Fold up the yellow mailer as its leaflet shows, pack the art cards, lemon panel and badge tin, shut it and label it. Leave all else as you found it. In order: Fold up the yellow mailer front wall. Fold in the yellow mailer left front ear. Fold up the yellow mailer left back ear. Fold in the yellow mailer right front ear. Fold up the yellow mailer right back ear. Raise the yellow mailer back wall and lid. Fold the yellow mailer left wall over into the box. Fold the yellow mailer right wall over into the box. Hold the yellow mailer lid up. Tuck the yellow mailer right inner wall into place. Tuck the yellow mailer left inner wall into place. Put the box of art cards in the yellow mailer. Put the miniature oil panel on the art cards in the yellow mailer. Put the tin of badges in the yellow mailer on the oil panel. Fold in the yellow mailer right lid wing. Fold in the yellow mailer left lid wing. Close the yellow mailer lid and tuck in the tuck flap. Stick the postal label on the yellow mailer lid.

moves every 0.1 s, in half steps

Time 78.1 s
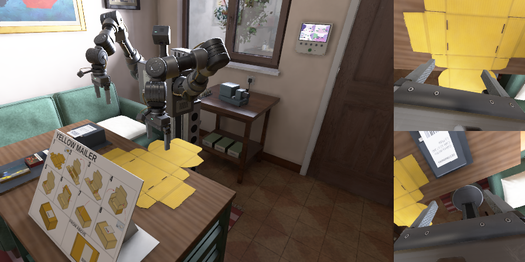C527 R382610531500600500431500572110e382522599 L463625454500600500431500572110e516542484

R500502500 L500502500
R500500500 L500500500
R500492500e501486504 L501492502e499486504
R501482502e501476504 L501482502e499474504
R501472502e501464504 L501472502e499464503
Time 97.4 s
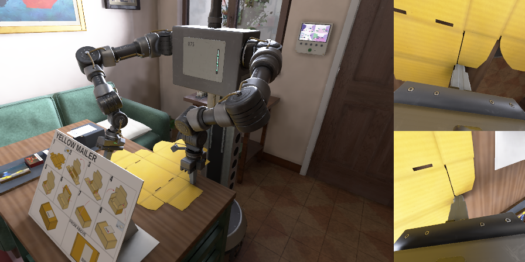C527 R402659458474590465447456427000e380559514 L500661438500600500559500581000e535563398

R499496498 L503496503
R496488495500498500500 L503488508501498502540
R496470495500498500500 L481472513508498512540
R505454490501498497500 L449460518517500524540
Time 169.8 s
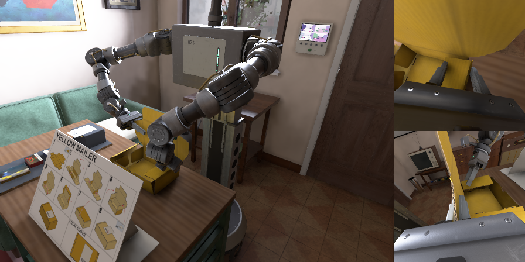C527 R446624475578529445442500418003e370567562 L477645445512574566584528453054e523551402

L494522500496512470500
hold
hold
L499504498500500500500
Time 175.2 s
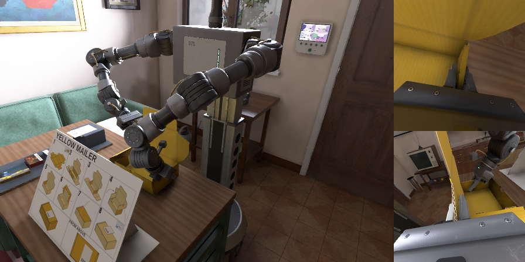C527 R446624476578529445442499418003e370568562 L478656441537577553582500443014e500561421

L506526506
L508524506508500493497
hold
hold
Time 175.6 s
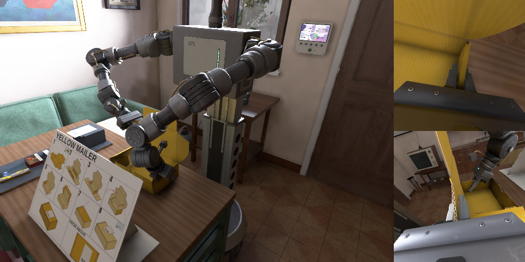C527 R446624476578529445442499418003e370568562 L478657441535579551582501443011e501561419

L509522507
hold
hold
L509526507
L510530509
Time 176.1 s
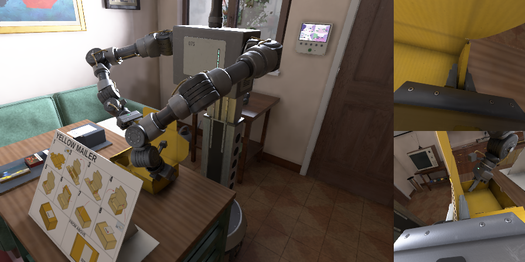C527 R446624476578529444442499418003e370568562 L478657441535579551582500443011e501561420

L510532509
L510534509
hold
hold
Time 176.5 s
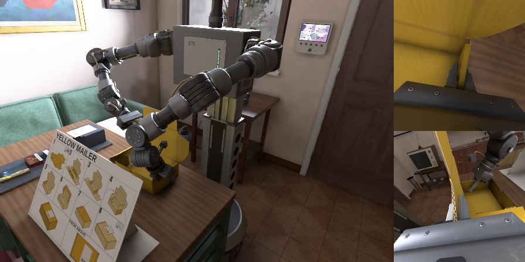C527 R446624476578529444442499418003e370568562 L478657440534579550582500443012e501561420

hold
hold
L510518509
L509506507
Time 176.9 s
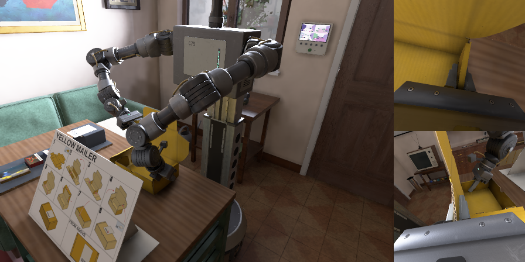C527 R446624476578529444442499418003e370568562 L478657440534580550582500443012e502561419

L508496506
L506488504512502492503
L505484502
L503486501
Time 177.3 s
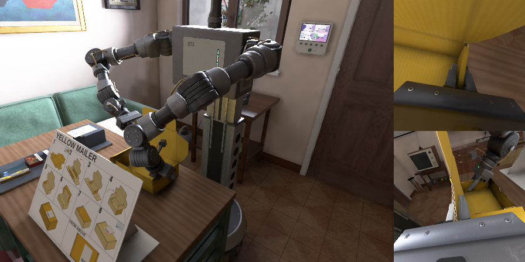C527 R446624475578529445442500418003e370568562 L478654441537576553582500442014e500560419

L502494499503498497500
L502500499
R500506500
hold
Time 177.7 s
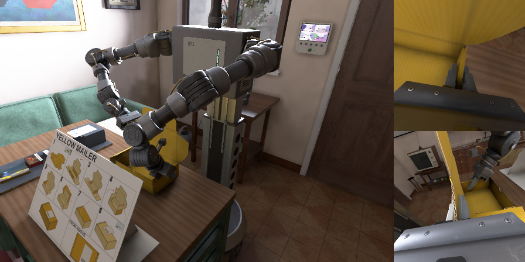C527 R446624475578529445442500418003e370567562 L479653441538575554582500443014e500559420

hold
hold
R501506502500500500523 L498504501500502500494
hold
L498504501500500500500
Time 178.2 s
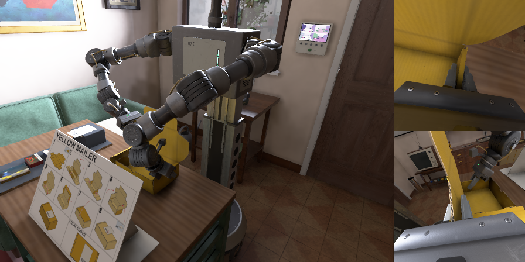C527 R446625476578529445442500418017e370568562 L479653441538575554582500442012e500559420

L499502498
hold
hold
R483496512 L500504500
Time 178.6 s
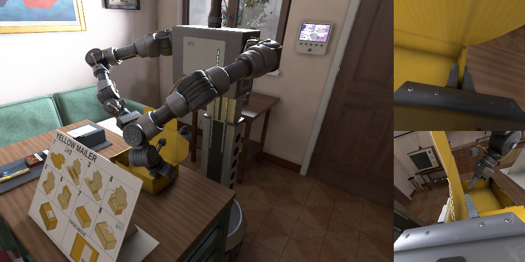C527 R446625475578529445442500418026e370568562 L479653441538575554582500443009e500559420

R451484534 L500508500
R429476550
R424476554 L501508502
R434484542494494506534
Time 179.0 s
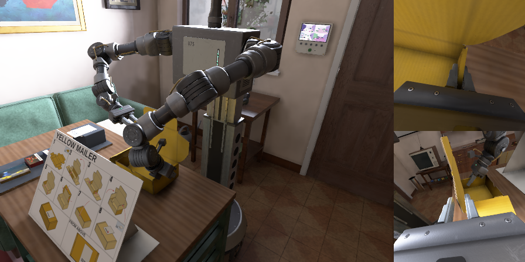C527 R435621483578529445442500418026e370561575 L479653441538575554582500443009e500559420

R450492526483486519500 L500508500
R459502510471478531500
R460512501463470540500e492470484
R464520494461468546500e491470474
